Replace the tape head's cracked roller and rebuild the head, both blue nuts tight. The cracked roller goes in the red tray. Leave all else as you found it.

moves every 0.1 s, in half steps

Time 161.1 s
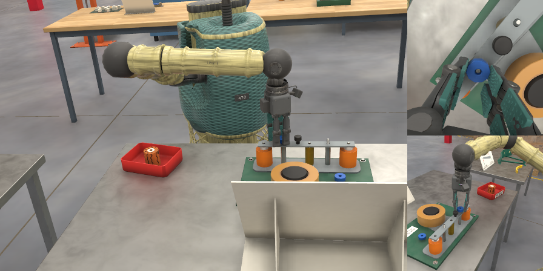C526 R541662566501600500510500401031e426602602

R500500514500606502500e504462516
R502500514500606502500e506462516
R504500514500606502500e510464516
R506500512500606502500e512462516
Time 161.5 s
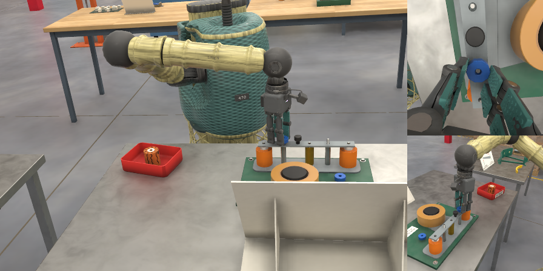C526 R542662569501600500437501422031e428595605

R508500510500606502500e516460516
R508500508500606502500e520458518
R510500506500606502500e524456520
R510500502500608502500e528456520
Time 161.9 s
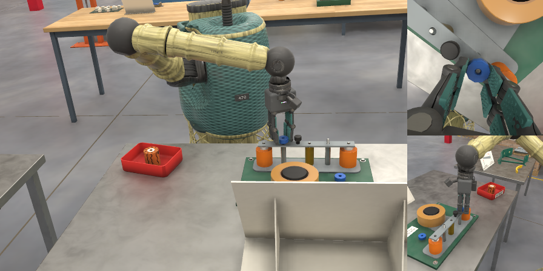C526 R545662570501600500401501489031e431586608

R510500500500604502500e530456520
R506500500500576502500e522468514
R502500500500538502510
R496500502500490502505
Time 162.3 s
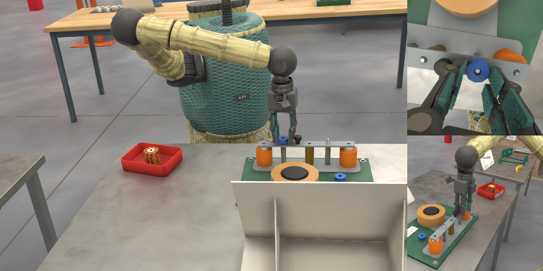C526 R546662570501600500405501532041e435580611

R492498502500448502500e488520490
R490500500500418500500e478536484
R488502498500400500500e476542480
R488500496500396500500e476544480
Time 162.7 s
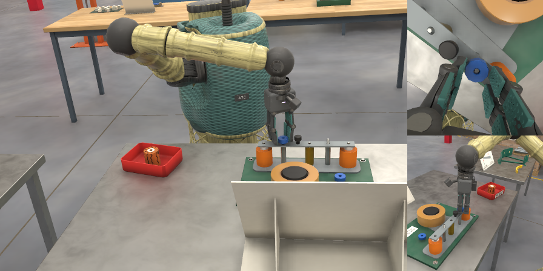C526 R544662570501600500405500470036e431586608

R490498496500394500500e480542482
R490500494500392500500e484542482
R492500492500394500500e488538484
R496502490500396502500e492536484
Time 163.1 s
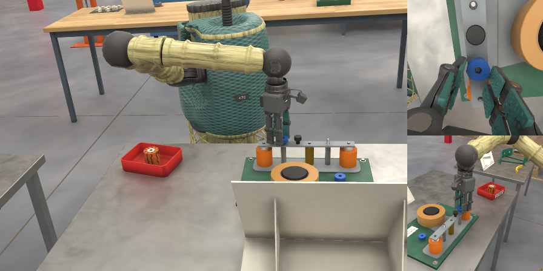C526 R542662568501600500455500411036e427595605

R498500488500398500500e494536484
R498500488500398500500e496536484
R500502490500398500500e500532486
R504500490500398500500e504530486
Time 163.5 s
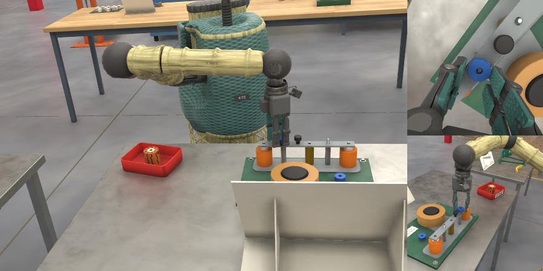C526 R541662566500600500529500404036e426602602

R508498490500398500500e506528486
R508500490500398500500e508528486
R510502492500396500500e510530486
R510502494500400500500e510526488
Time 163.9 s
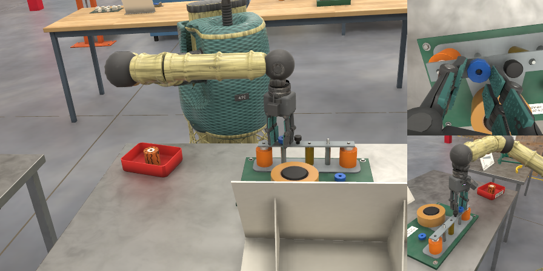C526 R543662564500600500587500451036e428609599

R508500496500428500500e508516492
R504498500500464500483e504508496
R498500502500514500500
R492500504500554502500e494488506
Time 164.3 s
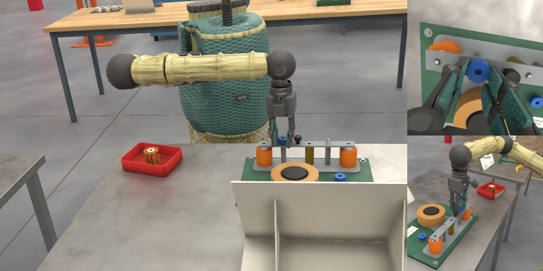C526 R544662563501600500593500462031e428610598

R490500506500578502500e492484508
R490500508500588500500e492476512
R490500510500594500500e492470514
R492500510500596502500e494472512
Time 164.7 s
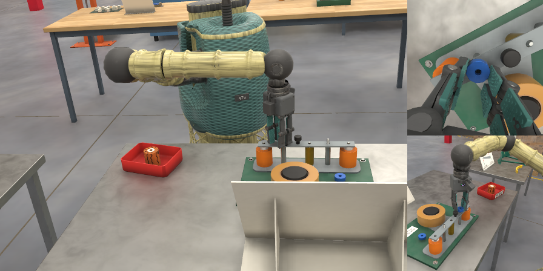C526 R542662565501600500551500414030e427606600

R494500512500596502500e496472512
R494500512500596502500e498470514
R496500514500596502500e500470514
R498500514500594502500e502468514
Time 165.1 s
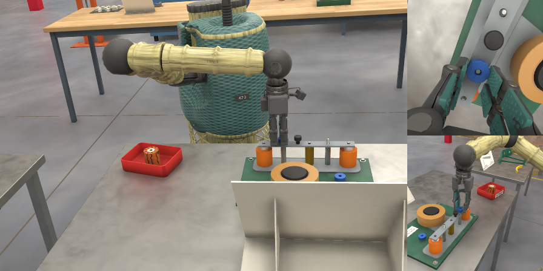C526 R542662567501600500483500401030e426600603

R500500512500586502500e506470512
R500500510500574502500e506472512
R500500508500556502500e506478510
R500498506500540502500e504482508
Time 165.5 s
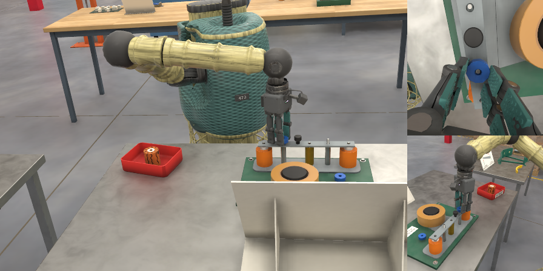C526 R542662569501600500439501421030e427595605

R498498504500522502500
hold
R498498502500504502500
hold
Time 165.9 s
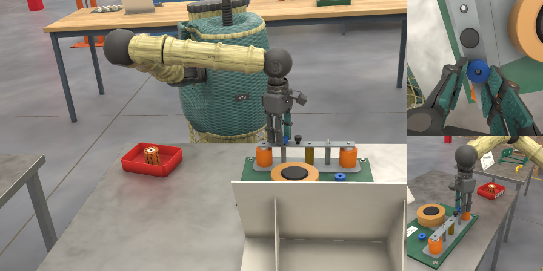C526 R542662569501600500434501425030e428594605

hold
R500500500500500500500
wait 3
R500500502500500500510
R500500502500500500505
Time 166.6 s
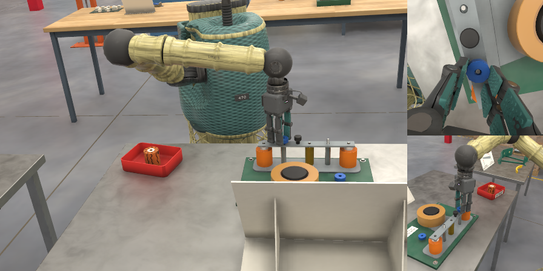C526 R542662569501600500434501425034e428594605

R500498500
hold
hold
R500500502500498500500
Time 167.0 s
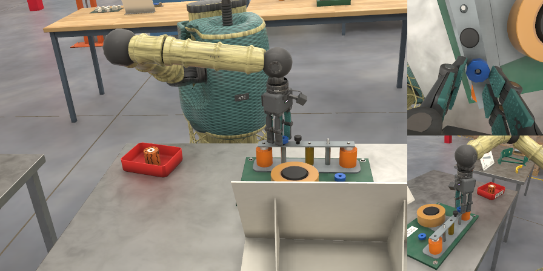C526 R542662569501600500434501425036e428593605

R498500502500496502500
R498500500500494502500
R500500498500490500500
R504500494500460500500e500516492
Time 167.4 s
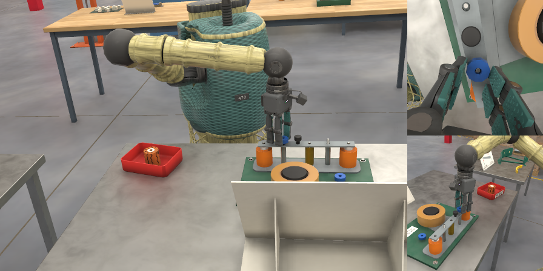C526 R542662569500600500438501421036e428594605

R506500490500424500500
R512500490500402500500e506534482
R514500494500396500500e506534482
R512500496500414500483e508530484
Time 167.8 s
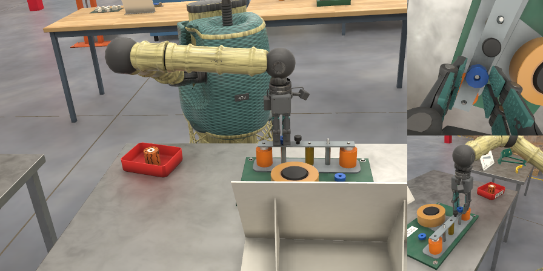C526 R544662567500600500499500400036e429600602

R506500500500456500500
hold
hold
R502500502500514500500
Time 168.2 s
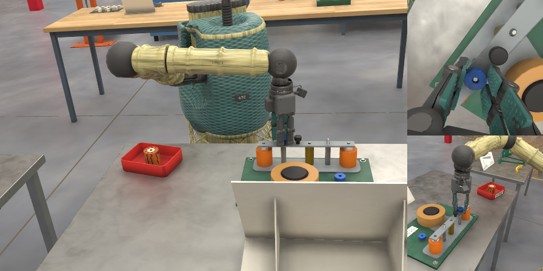C526 R545662567500600500519500402030e429602601

R502500502500542500500
R502500502500556500500e504484506
R500500502500548500500
R500500500500538500500
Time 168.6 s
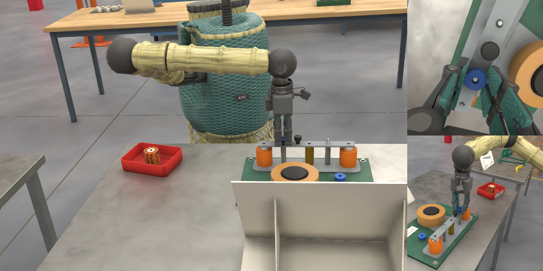C526 R545662567500600500488500401029e430599602

R500500500500530500500
R500500500500524500500
hold
hold
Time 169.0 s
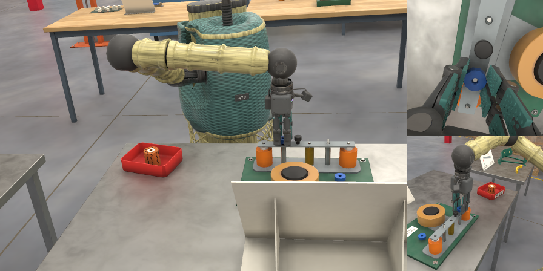C526 R545662567500600500474500404029e430597603

R500500502500504500510
R500500502500504500507
hold
hold
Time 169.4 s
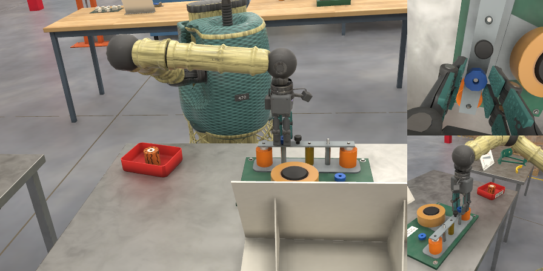C526 R545662567501600500472500404036e430597603

R500498500
R500484500e500500500
R502468498e504494502
R516458488500494500500e520488500
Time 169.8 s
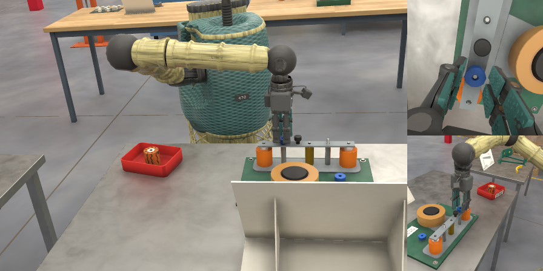C526 R545659567501600500472500404036e430596603

R536458474500488500503e542490494
R562478449500482500500e572504481
R583502431500474502505e600520473
R593522421498470502500e614530471
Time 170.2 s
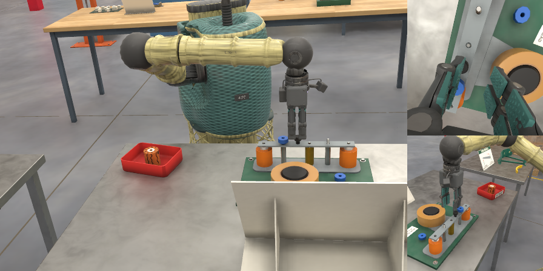C526 R557654557500600501485501401041e445597600

R597530421498470500500e616538473
R589538427498470498500e610544477
R579544435498470498503e598546483
R556542454498476500500e572538489
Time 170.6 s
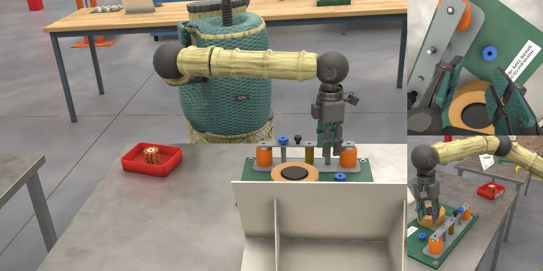C526 R575662541500600501507501400044e468606595

R534532474498484500500
R514518490496492498500
hold
hold
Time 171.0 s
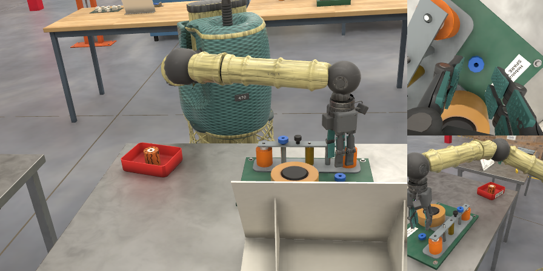C526 R580666537500600500515500401044e474610594

hold
R500512500500498500500
R502526500
R504546500
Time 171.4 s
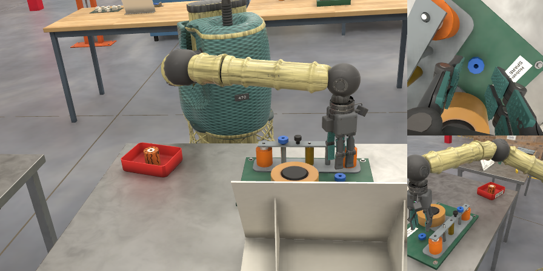C526 R580669537500600500515500401044e474611594

R504558500e502530490
R502552500e500530490
R500538498e500522492
R500522500
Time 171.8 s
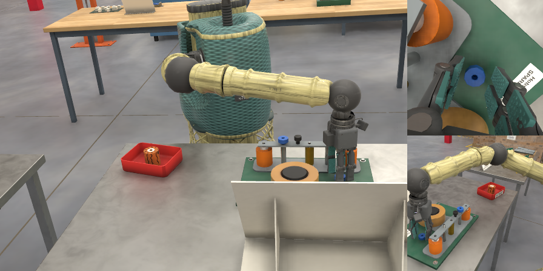C526 R581679537500600500515500401044e474616592

R500512502500500500478
R500506500
R500502500
hold
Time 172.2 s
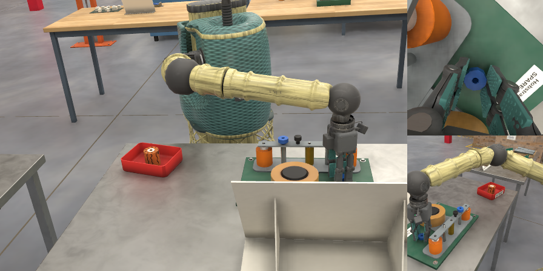C526 R581681537500600500515500401029e474617592

hold
hold
R500486502500500500490
R500470502500498500500
R500440508500490500500
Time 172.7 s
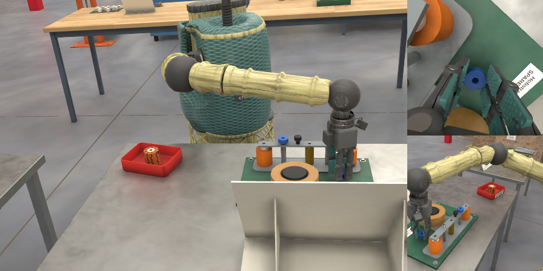C526 R581677537500600500517500401029e474615592

R498418518500480500500e494464510
R494410544500468500500e476460512
R489420566500460500500e468460510
R487438580500456502500e460466510
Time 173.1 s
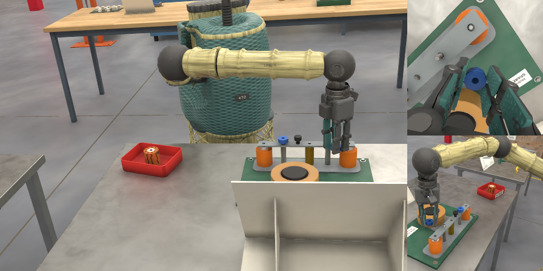C526 R579659548501600499541499409029e469607595

R489456582502456502500e462476508
R491478564502466500500
R494490540502476500500
R496496518
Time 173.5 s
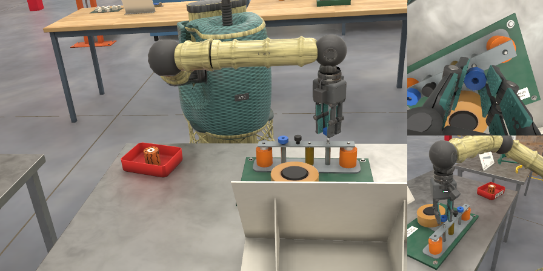C526 R577654560500600499560499420029e462602596

R500500506
hold
hold
R502508502
R504516504
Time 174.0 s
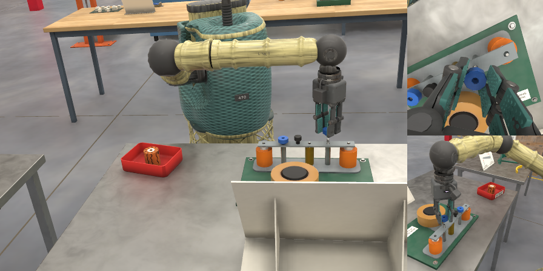C526 R577655560500600500560500420029e462602596

R502520502500506500500
R500518500500516500500
R500514500500530500500e500504498
R502512502500544500500e502500500
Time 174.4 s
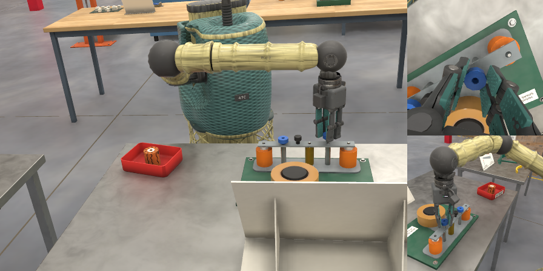C526 R577659560500600500550500414029e462603596

R500512500500562500500e502490504
R500508502500574500500e502482508
R500504502500576500500e502480508
R500502502500576500500
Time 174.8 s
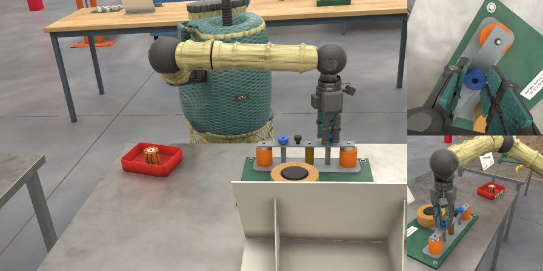C526 R577661560500600500502500400029e463600597

R500502502498584500500e504474512
R500502502498596502500e506474514
R500502502498606502500
R500502502498610502500e510464518
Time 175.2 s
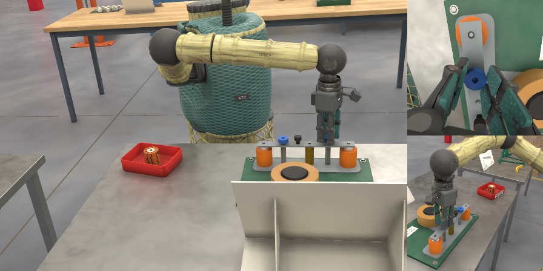C526 R577661560500600500437501422029e464594600

R500502502498608502500
R500502502498608502500e514462522
R500502502498610502500
R500502502500612502500e520460524
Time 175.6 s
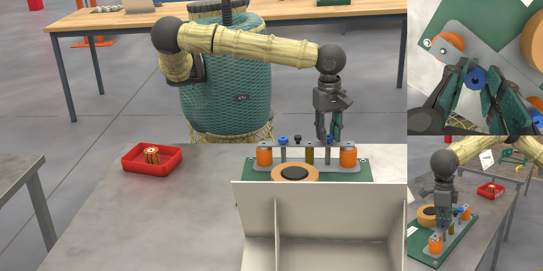C526 R577661560501600500400501493029e467586604

R500502502500610502500
R500502502500610502500e522462526
R500502500500610502500
R500502500500612502500e528460532
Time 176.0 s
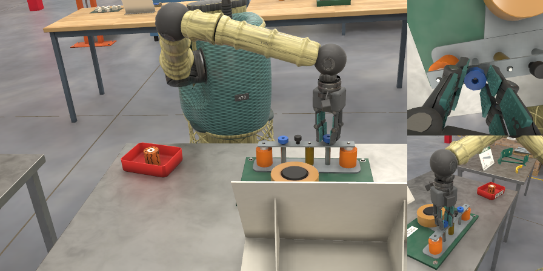C526 R578661560501600500427500568029e471577610

R500502500500596502500
R500500500500562502500e518478518
R500500500500518502510
R498500500500472502509
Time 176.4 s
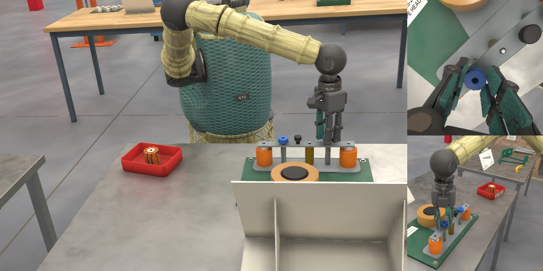C526 R578661560500600500466500594029e474572614

R498502500500432500500e482526480
R500502500500404500500e476540470
R500500500502392500500e476544466
R502498500502390500500e480542468
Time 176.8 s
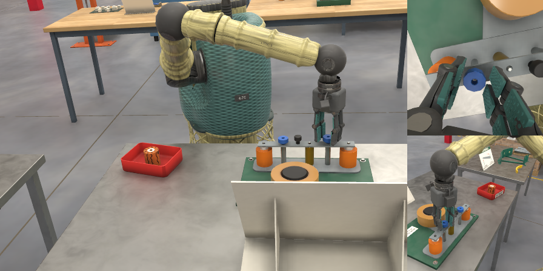C526 R577661560500600500417500555038e470580609

R502500502500390500500e482542472
R500502500500390500500
R500500500500390500500e486540476
R500498500500392500500
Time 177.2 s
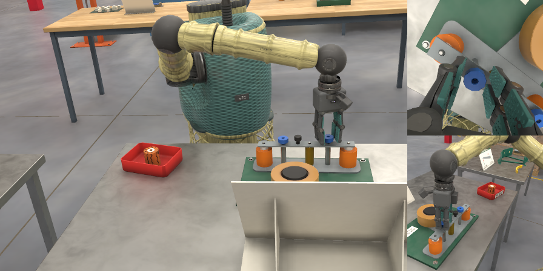C526 R577661560500600500403500476038e466588603

R500502500500392500500e488538478
R502502502502392502500e492542478
R502500502502390502500
R502500500500392500500e492534484
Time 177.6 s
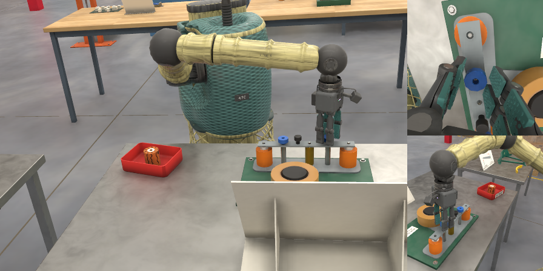C526 R577661560500600500451500413038e464596599

R500500502500394498500
R500502500502396500500e494532486
R500500500502396502500e496530488
R502500500500398500500e496530488
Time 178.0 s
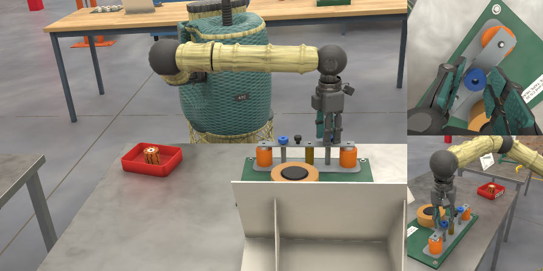C526 R577661560500600500527500404038e463603596

R500500502500426500500
R500500502500462500485
R502500502500508500500
R502500500500550500500e502492504
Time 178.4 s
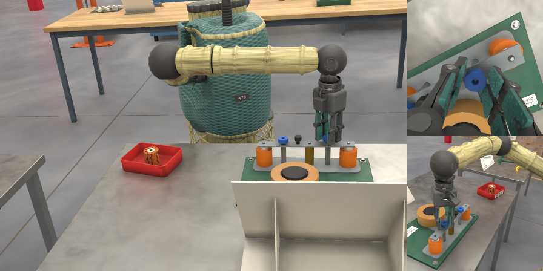C526 R577661560500600500554500416029e462605595

R500498500500580500500
R500498500498596500500e502474510
R500498502498604500500
R500498502500606500490e504470514
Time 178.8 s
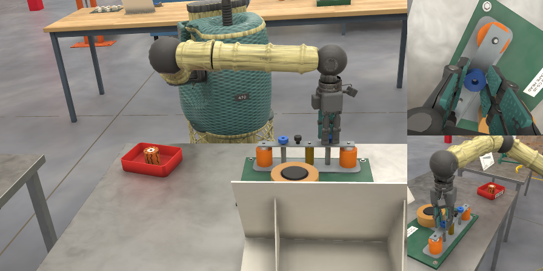C526 R578661560500600500491500400028e463600597

R498498502500606500500
R498498502498606502500e508466516
R498498502498610502500
R500498502500610500500e510462520
